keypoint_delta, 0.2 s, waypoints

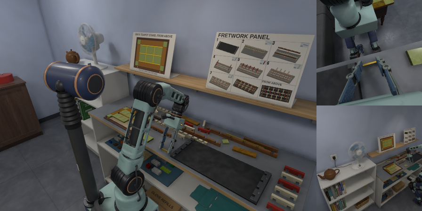R 13 678 863, -34 87 -36, -73 0 69, 49. Base. Camera 694, -2 43 90, 100 4 0

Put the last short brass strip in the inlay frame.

R500496500492501507508501493 B500500500
